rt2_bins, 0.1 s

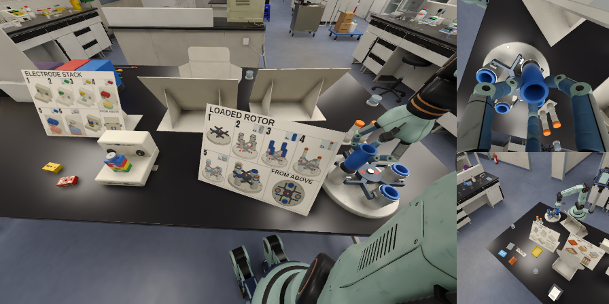R 218 -301 204, 9 0 -100, 96 -26 8, 40, tips 0 -27 146, 26 15 146, -24 14 146. Base. Head -17 50. Camera 61 187 553, 61 -19 -77, -30 -95 0

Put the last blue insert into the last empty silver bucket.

0 128 128 124 129 129 129 210 128 128 128 128 128 128 128 128 128 128 128 128 128 128
